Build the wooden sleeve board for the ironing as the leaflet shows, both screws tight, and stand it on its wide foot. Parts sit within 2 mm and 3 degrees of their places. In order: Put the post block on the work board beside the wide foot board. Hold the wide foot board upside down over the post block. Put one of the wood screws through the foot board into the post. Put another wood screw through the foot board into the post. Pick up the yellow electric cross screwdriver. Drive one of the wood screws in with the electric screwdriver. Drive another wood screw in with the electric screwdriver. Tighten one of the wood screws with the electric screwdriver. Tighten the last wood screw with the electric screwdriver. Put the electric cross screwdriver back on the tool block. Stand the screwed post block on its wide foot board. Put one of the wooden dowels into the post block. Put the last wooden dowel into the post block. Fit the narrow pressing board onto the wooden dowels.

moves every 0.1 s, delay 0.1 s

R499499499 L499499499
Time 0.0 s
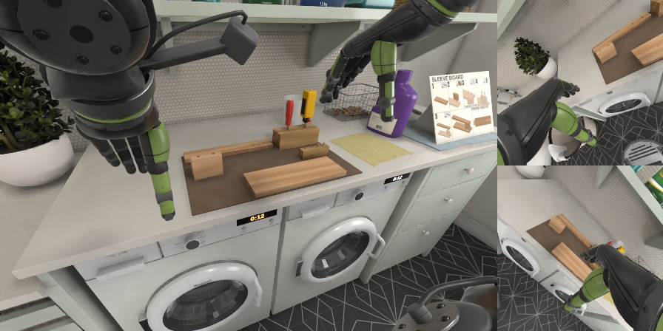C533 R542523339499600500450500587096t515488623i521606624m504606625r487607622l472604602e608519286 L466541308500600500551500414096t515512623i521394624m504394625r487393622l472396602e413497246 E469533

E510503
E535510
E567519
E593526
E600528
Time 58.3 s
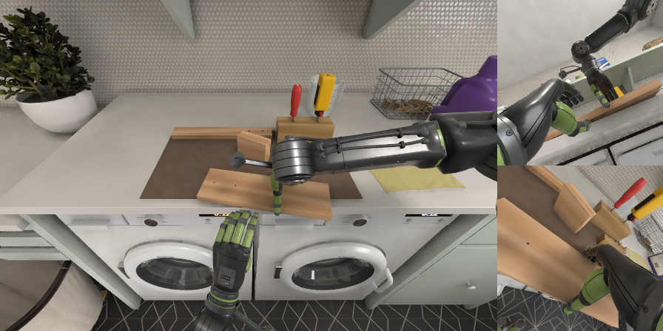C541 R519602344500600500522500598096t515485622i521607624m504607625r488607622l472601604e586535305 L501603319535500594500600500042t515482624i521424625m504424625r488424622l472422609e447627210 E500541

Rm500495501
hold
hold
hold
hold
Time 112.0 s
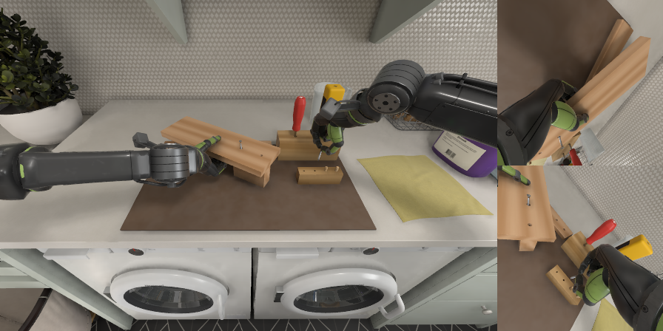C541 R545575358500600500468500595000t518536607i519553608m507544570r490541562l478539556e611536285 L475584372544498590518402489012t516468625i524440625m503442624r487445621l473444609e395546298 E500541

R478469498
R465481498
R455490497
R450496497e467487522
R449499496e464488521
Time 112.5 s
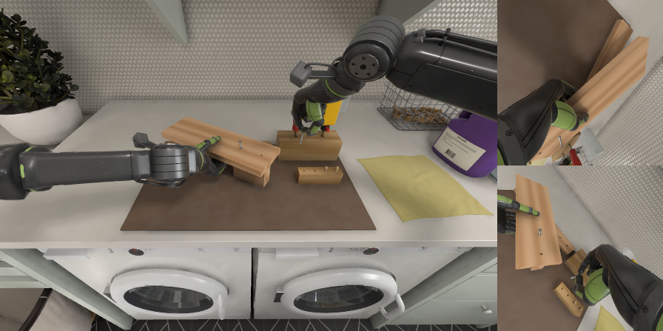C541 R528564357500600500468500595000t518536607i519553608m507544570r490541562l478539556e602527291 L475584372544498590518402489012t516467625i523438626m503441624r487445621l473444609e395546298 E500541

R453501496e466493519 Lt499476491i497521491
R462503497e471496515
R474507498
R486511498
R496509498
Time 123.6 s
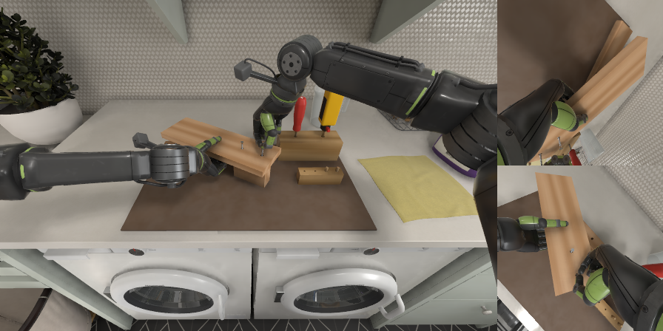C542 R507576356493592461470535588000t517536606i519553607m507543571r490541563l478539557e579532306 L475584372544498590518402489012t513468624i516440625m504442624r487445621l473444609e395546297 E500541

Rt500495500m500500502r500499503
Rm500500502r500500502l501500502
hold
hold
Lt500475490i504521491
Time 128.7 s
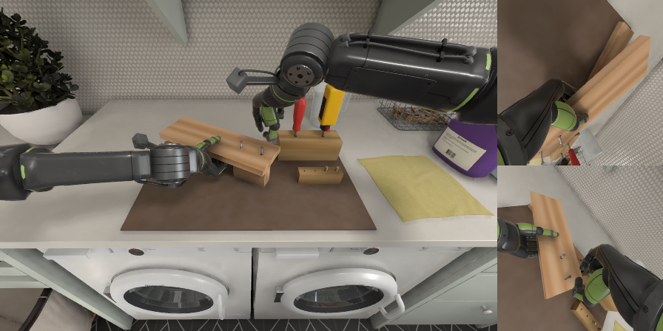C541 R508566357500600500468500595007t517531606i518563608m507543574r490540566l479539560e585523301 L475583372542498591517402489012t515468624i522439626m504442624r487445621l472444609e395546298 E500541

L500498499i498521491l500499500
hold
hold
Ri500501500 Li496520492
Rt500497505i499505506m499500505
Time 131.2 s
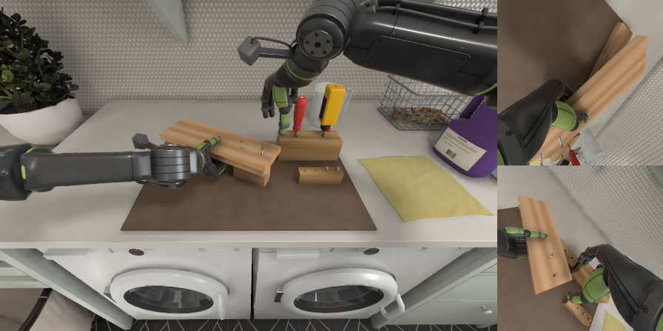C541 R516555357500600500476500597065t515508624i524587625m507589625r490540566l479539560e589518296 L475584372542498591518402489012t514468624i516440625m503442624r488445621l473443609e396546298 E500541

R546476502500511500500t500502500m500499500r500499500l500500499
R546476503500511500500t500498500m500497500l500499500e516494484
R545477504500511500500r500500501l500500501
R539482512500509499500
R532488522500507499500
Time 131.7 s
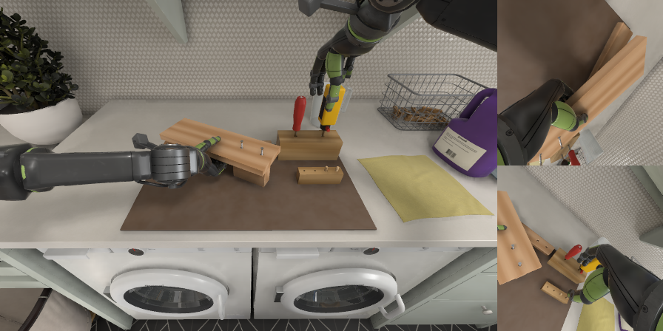C541 R541542359499600500496500600062t515509624i524586626m506586625r490540566l478539559e599516288 L475583372542498591518402489012t514468624i516440625m503442624r488445621l473443609e395546298 E500541

R524496534
R519501542
R515503543e478504519 Lt498476491i504522491r500502499l500501500
R512502539e475503518
R508501528
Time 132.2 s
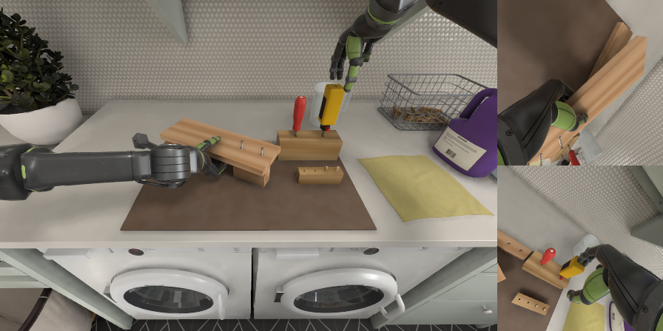C542 R554541378500600499503501600062t515508624i524586626m506585625r490540566l478539560e593518293 L475584372542498591518402489012t514468624i517440625m503442624r488445621l472443609e395546298 E500541

R504501516 Li500519492
R501499506
hold
R500499499501501500500
hold
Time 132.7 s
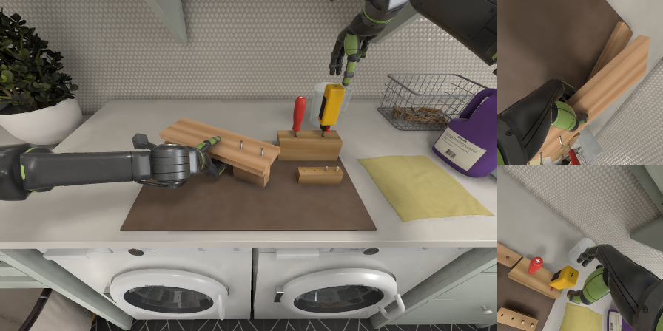C541 R557541387500600499503501600062t515508624i524586626m506585625r490540566l478539560e587519298 L475583372542498591518402489013t515468624i522439626m504442624r487445621l473444609e395546298 E500541

hold
hold
hold
hold
R499499497
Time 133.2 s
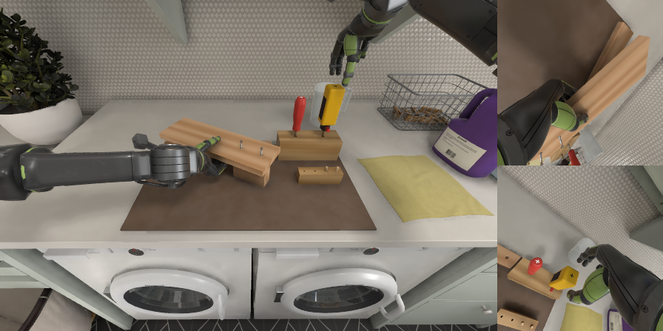C542 R557542388500600500503500600062t515508624i524586626m506585625r490540566l478539560e587519298 L475584372542498591518402489013t515468624i522439626m504442624r487445621l473444609e395546298 E500541

hold
hold
hold
R499503500500499500500
R498509501500498500500
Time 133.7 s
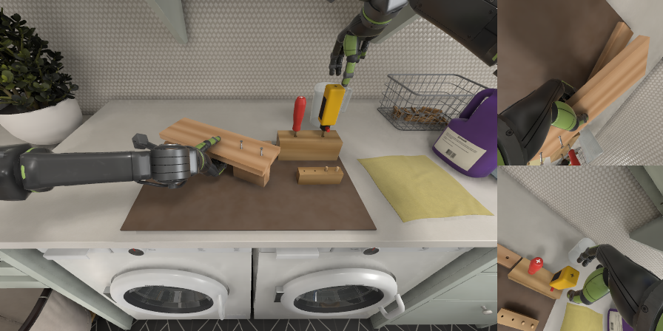C541 R557542387500600500503500600062t515508624i524586626m506585625r490540566l478539560e587519298 L475584372542498591518402489013t515468624i522439626m504442624r487445621l473444609e395546298 E500541

R497516501500498500500
R498522500500498500500
R499524499
R500523498
R500516498
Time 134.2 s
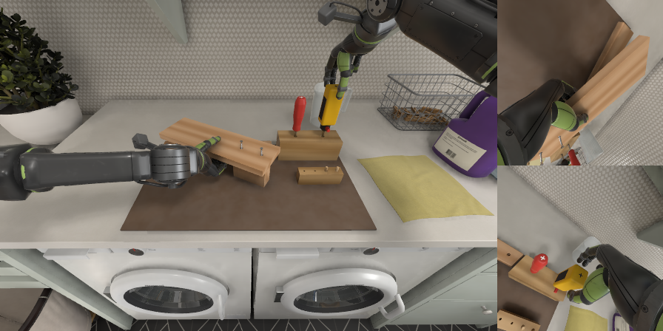C542 R556551388500600499500501600062t515508624i524586626m506585625r490540566l478539560e590524298 L475584372542498591518402489013t515468624i522439626m504442624r487445621l473444609e395546298 E500541

R500510498
R500504499
hold
Lt499476491i498521491m501503499l500499500
Rt500506500i500496500m500495500
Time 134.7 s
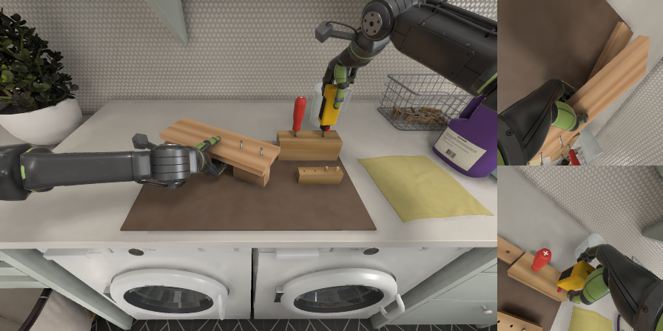C542 R556557389500600500500500600062t515508624i524586626m506585625r490540566l478539559e591526298 L475584372542498591518402489013t515468624i522439626m504442624r487445621l473444609e395546298 E500541

hold
Ri500496500m500495500
Rt500504500i500495500m500495500
Rt500504500m500495500
Rt500504500i500495500m500495500
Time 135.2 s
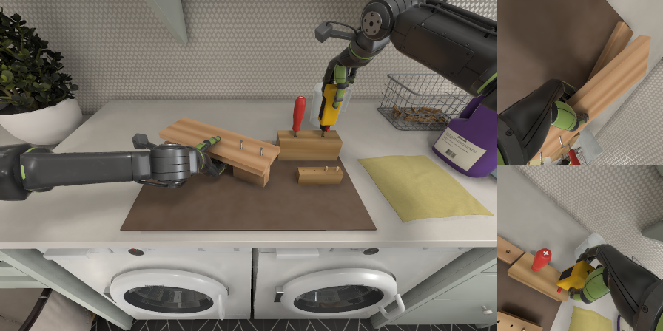C541 R556557389500600500500500600051t515514624i524581626m506579625r490540566l478539559e591526298 L475584372542498591518402489013t515468625i523439626m504442624r487445621l473443609e395546298 E500541

Rt500504500i500495500m500495500
Rt500504500i500495500m500496500
Rt500504500i500494500m500495500
Rt500499500i500494500m500501500
Rt499500500i500499500m500499500
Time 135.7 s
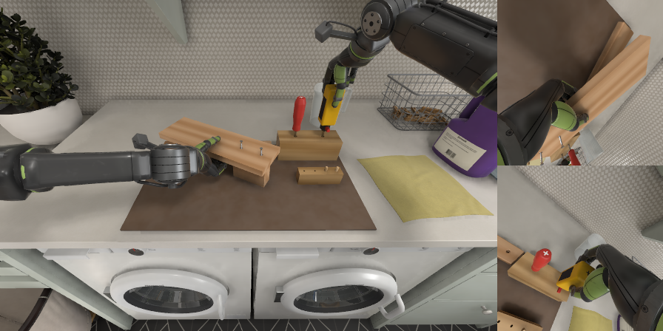C541 R556557389500600500500500600040t515518624i524573626m506573625r490540566l478539559e591526298 L475584372542498591518402489013t515468625i523439626m504442624r487445621l473443609e395546298 E500541

Rt501515497i499494498m500494498r500500499l501500499
Rt502531492i499488497m499486496r500500497l501500497
Rt504539486i498482494m499482493
Rt504537487i498481495r500500497
Rt504537487i498480494m500481493r500500497l501500498
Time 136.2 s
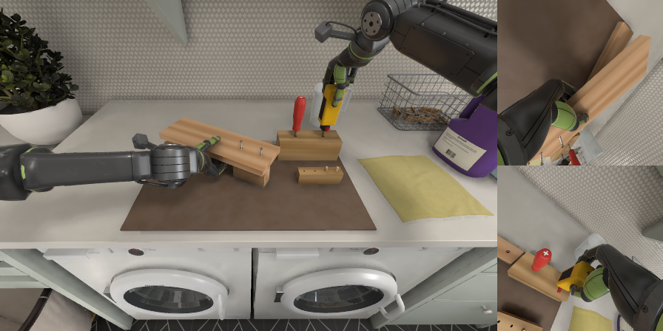C542 R556557389500600500500500600036t515521624i524572625m506572625r490540564l479539557e591526298 L475584372542498591518402489013t515468625i523439626m504442624r487445621l473443609e395546298 E500541

Rl501501498
Rr500500497l500501498
Rr500500497l500500498
R499498498
R499494498r500501497l500501498e497495499
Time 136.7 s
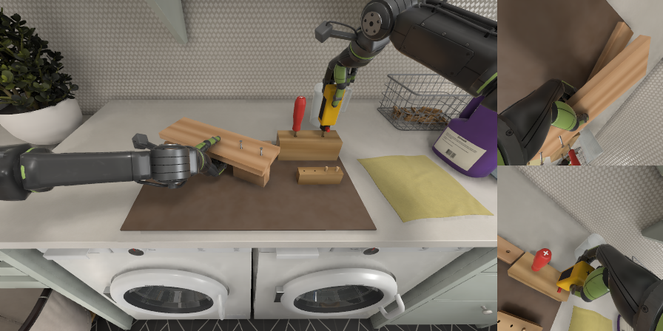C541 R556557389500600499500501600036t515521624i524571625m507572625r490540560l479540554e591526298 L475584372542498591518402489013t515468625i523439626m504442624r487445621l473443609e395546298 E500541

R499489498
R499478498501501500500
R499472498r500501499l500501499
R499466497500501499500
R499466494500501499500 Li496522490l500501500
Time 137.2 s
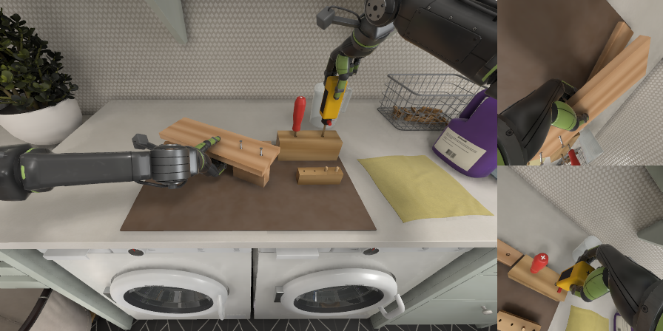C542 R556548388500600499501501600036t515521624i524571625m507572625r490541557l478542552e587521298 L475584372542498591518402489013t515468625i523439626m504442624r487445621l473443609e395546298 E500541

R498469485r500501499l500500499
R496473474500499500500
R494476461500497500500e516488484 Li504523490
R490479454500496500500e519489481
R481481455500495500500e512490485
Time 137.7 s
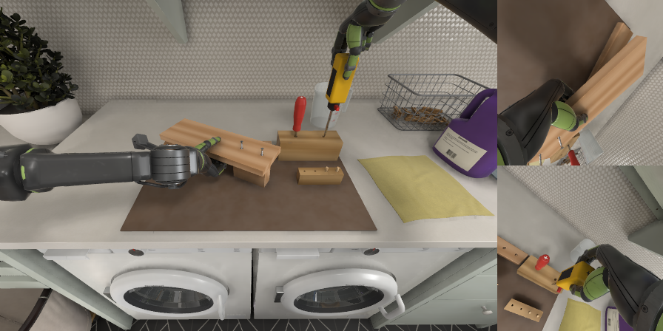C542 R554535378501600500500500600036t515521624i524571625m507572625r490542556l478542551e591515293 L475584372542498591518402489012t514468624i517440625m504441624r487445621l473444609e395546297 E500541

R471481460499493500500e502490491 Lt498475490i495519492r500501500l500499500
R462481467499491500500e493488497
R457482473499491500500e486488501 Lt497474490i494520491m500501500
R456486480499491500500t505538486m498481493r499501500e480489505 Li498522490r500502499l500501500
R456490488500492500500e476492509
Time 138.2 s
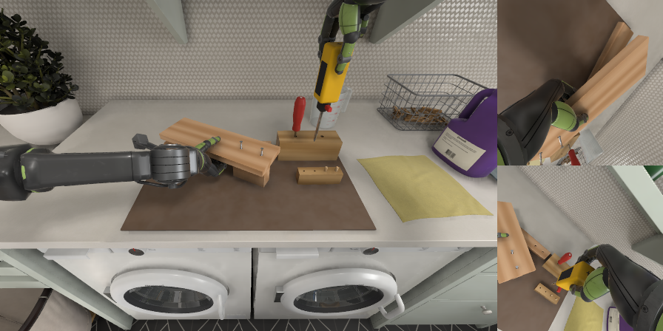C541 R535525358501600499485501599036t515521624i524571625m507572625r490542556l478542551e590508289 L475584372542498591518402489013t515468624i523439626m504441625r487445621l473443609e395547298 E500541

R456493498500492500500e470494513 Li495520492m500503499
R456497506500492501500e466496515
R455499509500493501500e464498514 Li491521490l500499500
R456499509500493500500e462499513
R457498508500493500500e461501511 Lt501476491i497524489
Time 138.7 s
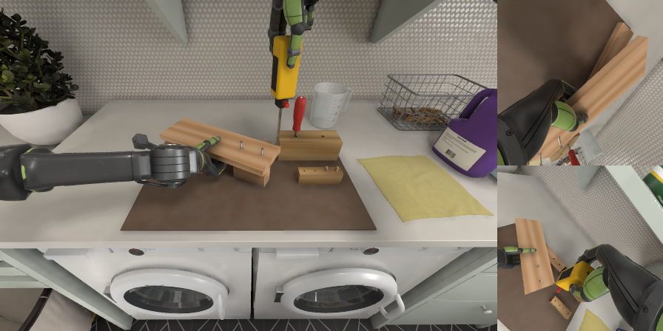C541 R514523359501600499472501596036t516521624i524571625m506571625r490543556l478542551e576506294 L475584372542498591518402490013t514468624i523439626m504441625r487445621l473444609e395547298 E500541

R461499507501493500500e462502510
R470502504501494500500
R479503503
R490502501500498501500
R498501499
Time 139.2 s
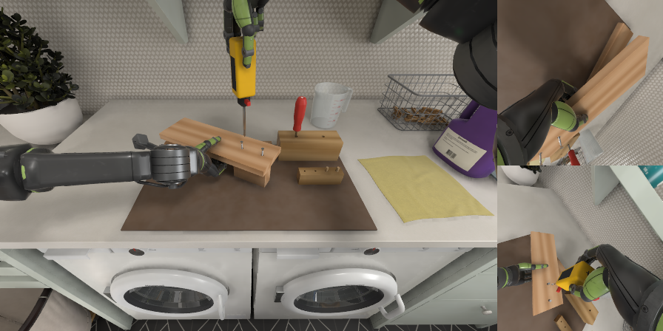C542 R494525364501600499461501592036t517521624i524571625m506571625r490543556l478542551e559507299 L475584372542498591518402489013t514468624i524439625m504442625r487445621l473444609e396546298 E500541

R502500498
Rt502538486
R502498498
Lt502475491i496524489m500504498l500501500
hold
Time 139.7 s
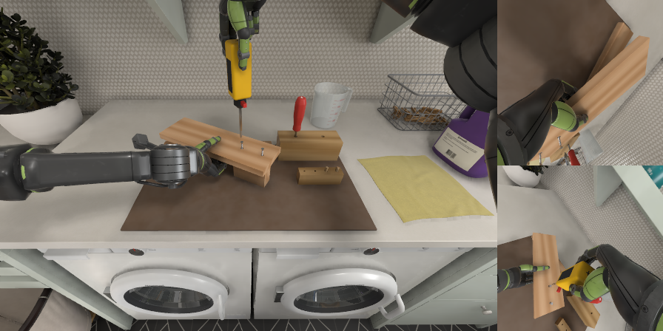C542 R493526364501600499460501592036t516521624i524571625m506571625r490543556l478542551e559507299 L475584372542498591518402489013t514468624i524439625m504442625r487445621l473444609e396546298 E500541

hold
R503498498
Li501522490l500499500
hold
hold
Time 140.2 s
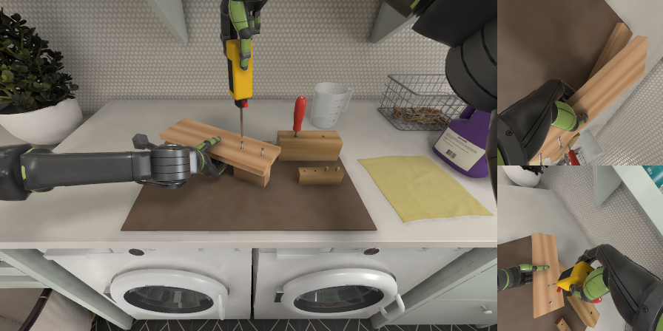C542 R494526364501600499460501592036t516521624i524571625m506571625r490543556l478542551e559507299 L475584372542498591518402489012t514468624i517440625m504442625r487445621l473444609e396546298 E500541

hold
R501499497
R501500497499500500500 Lt501476491l500501500
R500500497498500499500
R500500497498500499500
